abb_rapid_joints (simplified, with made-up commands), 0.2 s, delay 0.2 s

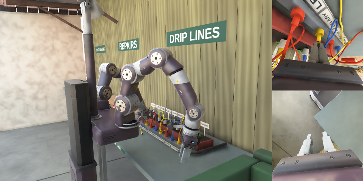R joints 60 16 36 100 -1 41 -29, 203 -450 181, -12 19 -97, 52 85 10, 32. L joints 17 22 75 58 47 -17 -29, 511 376 87, 49 38 -78, -62 79 -1, 5. Torso joints 797. Base. Camera -368 -1096 636, 46 87 -17, 88 -48 -4
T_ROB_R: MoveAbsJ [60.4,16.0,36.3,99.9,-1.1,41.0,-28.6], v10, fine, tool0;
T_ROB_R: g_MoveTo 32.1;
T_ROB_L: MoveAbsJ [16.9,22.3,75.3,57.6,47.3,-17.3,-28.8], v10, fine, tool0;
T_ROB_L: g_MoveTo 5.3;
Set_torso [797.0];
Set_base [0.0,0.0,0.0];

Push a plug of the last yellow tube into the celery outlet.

T_ROB_R: MoveAbsJ [59.8,15.4,36.3,100.3,-1.1,41.0,-27.8], v20, fine, tool0;
T_ROB_L: MoveAbsJ [17.9,27.6,73.0,55.7,47.9,-15.4,-29.9], v150, fine, tool0;
T_ROB_L: g_MoveTo 0.0;
Set_torso [795.6];
Set_base [0.0,-0.1,0.0];
